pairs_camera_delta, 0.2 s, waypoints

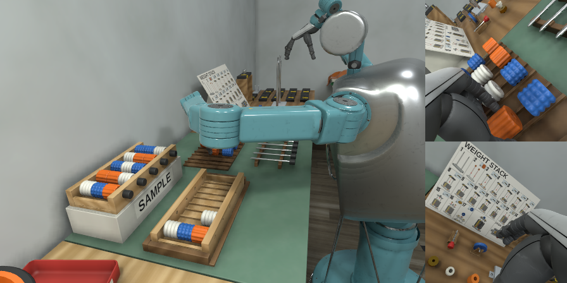R 379 -369 1195, 7 93 37, -80 -18 58, 96, tips 15 -12 123, 21 106 124, 4 106 125. L 2 24 1031, 7 92 38, -34 38 -86, 28, tips 15 -17 124, 15 -77 126, 6 -43 74. Base. Camera 447, -7 -93 -37

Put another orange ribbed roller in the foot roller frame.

R: position x=+0 y=+0 z=+0 | L: position x=+0 y=+0 z=+0 grip=-8 thumb thumb_x=+0 thumb_y=-5 thumb_z=+0 index index_x=+0 index_y=+7 index_z=+0 middle middle_x=+0 middle_y=+0 middle_z=+0
